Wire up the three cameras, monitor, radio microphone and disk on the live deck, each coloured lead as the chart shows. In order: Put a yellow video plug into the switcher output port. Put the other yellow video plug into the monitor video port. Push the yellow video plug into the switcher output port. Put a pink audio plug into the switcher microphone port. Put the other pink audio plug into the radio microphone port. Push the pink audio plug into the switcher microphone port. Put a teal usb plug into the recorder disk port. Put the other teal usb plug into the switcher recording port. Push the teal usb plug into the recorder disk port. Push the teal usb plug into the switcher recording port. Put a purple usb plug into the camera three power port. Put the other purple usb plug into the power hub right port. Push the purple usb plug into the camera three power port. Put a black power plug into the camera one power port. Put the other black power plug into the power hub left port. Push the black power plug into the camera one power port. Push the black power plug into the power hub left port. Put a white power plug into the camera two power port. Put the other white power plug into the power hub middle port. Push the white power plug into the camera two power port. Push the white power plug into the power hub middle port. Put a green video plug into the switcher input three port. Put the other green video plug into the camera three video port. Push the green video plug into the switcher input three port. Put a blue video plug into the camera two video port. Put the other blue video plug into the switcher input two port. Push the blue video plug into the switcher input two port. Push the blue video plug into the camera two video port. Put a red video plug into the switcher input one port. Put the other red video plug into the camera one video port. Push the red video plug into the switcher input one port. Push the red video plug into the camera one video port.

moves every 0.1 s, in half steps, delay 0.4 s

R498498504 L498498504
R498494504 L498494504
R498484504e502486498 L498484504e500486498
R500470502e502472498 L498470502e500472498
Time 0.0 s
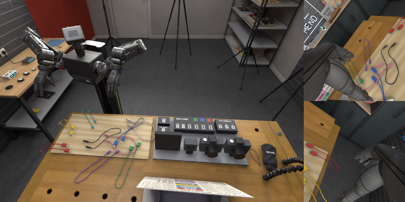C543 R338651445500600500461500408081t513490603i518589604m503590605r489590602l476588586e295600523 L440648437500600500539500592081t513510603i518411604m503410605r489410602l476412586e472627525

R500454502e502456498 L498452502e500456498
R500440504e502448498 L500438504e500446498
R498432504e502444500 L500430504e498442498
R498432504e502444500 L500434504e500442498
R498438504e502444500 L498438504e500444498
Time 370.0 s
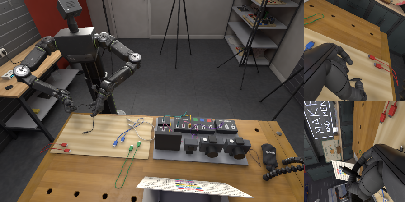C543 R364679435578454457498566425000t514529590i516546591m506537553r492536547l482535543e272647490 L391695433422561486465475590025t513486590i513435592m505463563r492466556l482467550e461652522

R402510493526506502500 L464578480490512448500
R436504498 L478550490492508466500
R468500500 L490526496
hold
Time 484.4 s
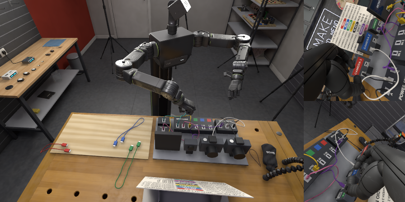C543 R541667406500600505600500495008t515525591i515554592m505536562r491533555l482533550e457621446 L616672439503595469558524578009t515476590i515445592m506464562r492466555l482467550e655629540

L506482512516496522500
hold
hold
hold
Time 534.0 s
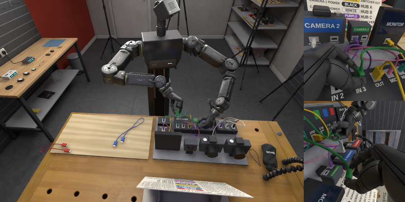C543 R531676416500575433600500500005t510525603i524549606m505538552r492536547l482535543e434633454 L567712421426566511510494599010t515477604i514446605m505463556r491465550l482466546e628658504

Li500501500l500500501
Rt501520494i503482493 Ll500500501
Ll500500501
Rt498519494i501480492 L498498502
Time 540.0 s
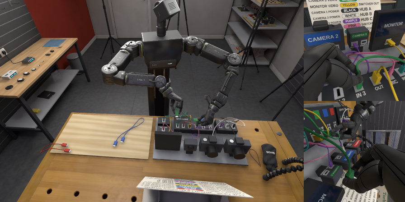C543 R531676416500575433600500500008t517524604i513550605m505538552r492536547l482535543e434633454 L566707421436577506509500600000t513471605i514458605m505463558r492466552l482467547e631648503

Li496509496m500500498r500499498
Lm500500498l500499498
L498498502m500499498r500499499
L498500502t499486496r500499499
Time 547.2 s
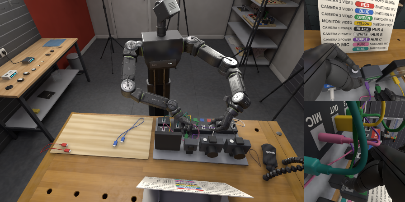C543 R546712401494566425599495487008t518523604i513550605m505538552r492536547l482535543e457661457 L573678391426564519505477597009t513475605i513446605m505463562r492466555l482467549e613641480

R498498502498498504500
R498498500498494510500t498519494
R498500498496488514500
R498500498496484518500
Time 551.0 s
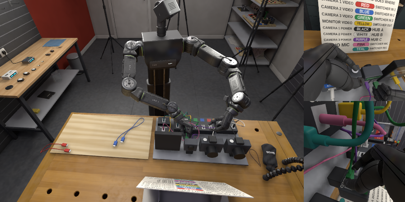C543 R546712397495565424600500494008t515523605i513550606m505538552r492536547l482535543e459657455 L573678391426564519505478597009t513475605i513446605m505463562r492466555l482467549e613641480

hold
R492500492504494502500t498524491i504477489
R490500492506488504500i504476488
R490498488506488504500t498525490
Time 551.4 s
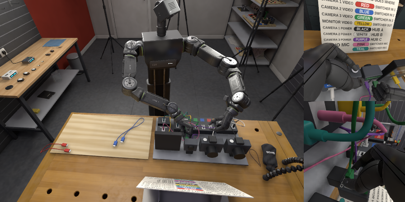C543 R546712396495565424600500494008t516523604i514550606m505538552r492536547l482535543e459657455 L573678391426564519505478597009t513475605i513446605m505463562r492466555l482467549e613641480

Ri504475488
R492498486
R494500484
hold
Rt497524491
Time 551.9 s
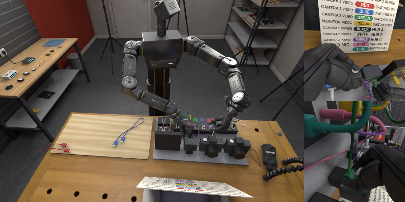C543 R545712396497567425600502498008t516524604i514550606m505538552r492536547l482535543e459654454 L573678391426564519505478597009t513475605i513446605m505463562r492466555l482467549e613641480

hold
hold
hold
R496500496t497518494i502480492
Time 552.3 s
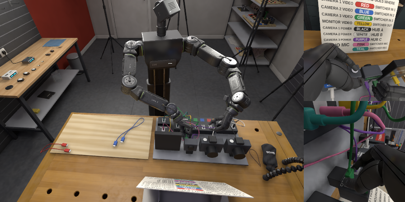C543 R545712395498567426600502500007t516524604i514550606m505538552r492536547l482535543e459653453 L573678391426564519505478597009t513475605i513446605m505463562r492466555l482467549e613641480

R496500500t499506499i501493498
Rt500499500i498500500
R496502504t499499500i495501500
Rt499498500i498501500
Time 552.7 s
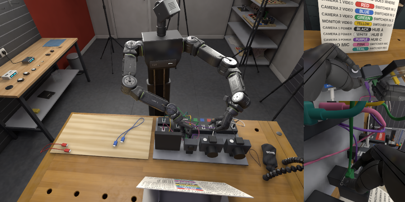C543 R545712395498567426600502499007t515524604i515550606m505538552r492536547l482535543e459653453 L573678391426564519505478597009t513475605i513446605m505463562r492466555l482467549e613641480

Rt500498500i499502499
Rt499495500i499506499m500500502r500499501l500499501
Ri499509499m500499505r500499504l500500502
Rt498498500i499507499r500499503l500498504
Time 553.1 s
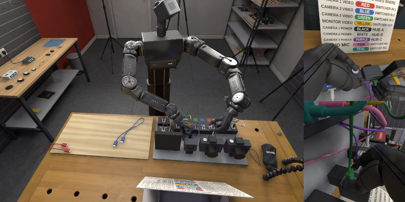C543 R545712395498567426600502499011t516522604i515553606m505538552r492536547l482535543e459653453 L573679390426564519505477597009t513475605i513446605m505463562r492466555l482467549e613641480

Ri499503500m500500505r500499506l500499502
R498492504t498496500i499506500m500500505r500499504l501498503 L494500500496508494500t500505500i500495500
R500480506t499492500i499511500r500499504 L492502496486518486500t500511500i500489500
R500462510t499492500i499513500m500499503r500500502l501499502 L484502496474532476500t500514500i500486500
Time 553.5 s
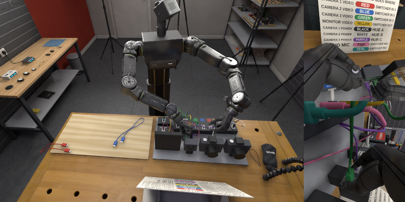C543 R545712395498567426600502499018t515518604i513559605m505537556r492535550l482535545e459653453 L573678390426564519505478597009t513475605i513446605m505463562r492466555l482467549e613641480

R498448514i500512500 L476502496458544468500
R494434514i500510500l500500501 L468502502446552462500e488494492
R488424512i500499500 L466498510436556460500
R478416508498502500500i500496500 L464496518430556459500
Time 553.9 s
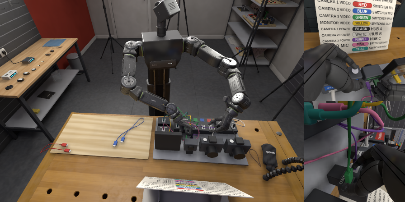C543 R545711395498567426600502499025t513513604i513564605m505537561r492534555l482532548e458652453 L572679390429568520509481598019t512482605i513438605m505463562r492466555l482467549e612641479

R466416504498504498500l500501501 L462492524426554461500
R454422502496506498500i500498500 L460490528422550461500
R440432498496506496500i500499500 L460488534420548461500
R430440491494508496500 L456488536420544461500
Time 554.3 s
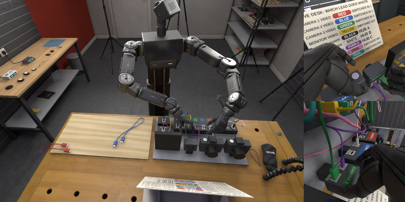C543 R544701397498567426600502499032t512509604i513573605m505536562r492534555l482532549e455647452 L569680390450585515535504594031t512490605i513431605m505463562r492466555l482467549e611641478

R424448485492508496500e436472512 L452490540420542459500e534510536
R422452479490508496500 L448494540420542455500e526502526
R422456475488506498500 L442498540422540451500
R426458473490506500500 L438504536426540447500
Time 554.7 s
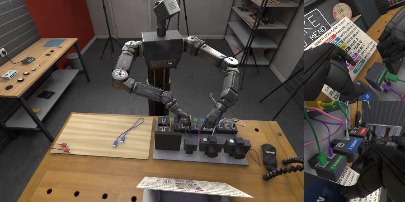C543 R536688396497565424600500496031t512509604i513570605m505536562r492534556l482533550e445639452 L563679393473595483565531569031t512490605i513431605m505463562r492466555l482467549e618643485

R432462473496508502500 L434508531432540445500
R442466478502510502500 L434512527440538446500
R452470482506512504500 L438514522452532448500
R464476488508510502500 L452512514468522458500
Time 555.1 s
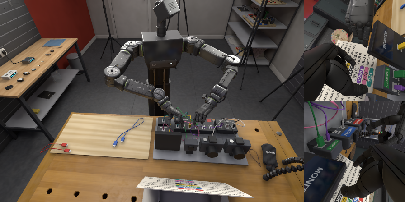C543 R525681393495561421600499493031t512509604i513569605m505536562r492534556l482533550e437636454 L556678397488587452584535542031t512490605i513431605m505463562r492466555l482467549e622643488

L470508508482512474500
R490492498
hold
L498498504
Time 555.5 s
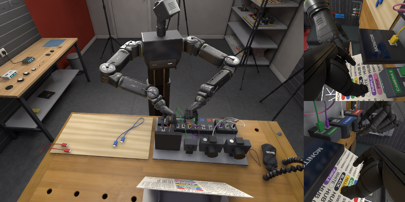C543 R515676389490562422599500487031t512509604i513569605m505536562r492534556l482533550e431630456 L546680400500568427598514514031t512490605i513431605m505463562r492466555l482467549e620644487

hold
B500499499
B497492493
B493479483
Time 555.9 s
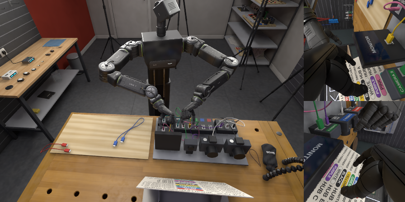C543 R514675388489563423599500486031t512509604i513569605m505536562r492534556l482533550e430629456 L544680400502566425599509511031t512490605i513431605m505463562r492466555l482467549e619644486

R492498504500500500500 B488464471
B484452461
B480445455
B480445455
B482450459
